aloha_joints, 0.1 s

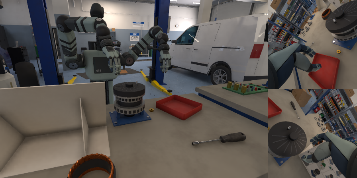R joints 144 4 58 84 54 -21 -17, 544 11 254, 0 0 -100, 98 21 0, 52, tips 13 7 105, 20 72 106, 5 72 105, -8 34 56. L joints 171 45 20 108 41 -23 -46, 497 308 232, 1 -1 -100, -98 21 -1, 35, tips 12 -16 105, 20 -63 105, 5 -63 105, -8 -34 56. Torso joints 620. Base. Camera 1184 -107 384, -89 30 -33, 32 95 1
[2.976, 0.777, 0.341, 1.881, 0.707, -0.396, -0.801, 0.43, 0.012, -0.016, 0.105, 0.020, -0.063, 0.105, 0.005, -0.063, 0.105, -0.008, -0.034, 0.056, 2.514, 0.074, 1.020, 1.466, 0.941, -0.374, -0.291, 0.65, 0.013, 0.007, 0.105, 0.020, 0.072, 0.106, 0.005, 0.072, 0.105, -0.008, 0.034, 0.056, 0.620, 0.000, 0.000, 0.000]

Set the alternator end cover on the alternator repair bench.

[2.975, 0.776, 0.341, 1.828, 0.710, -0.450, -0.859, 0.43, 0.012, -0.016, 0.105, 0.019, -0.063, 0.105, 0.005, -0.062, 0.106, -0.008, -0.034, 0.056, 2.457, -0.054, 1.019, 1.337, 0.914, -0.384, -0.282, 0.66, 0.013, 0.006, 0.105, 0.020, 0.072, 0.106, 0.005, 0.072, 0.105, -0.008, 0.034, 0.055, 0.620, 0.000, 0.000, 0.000]
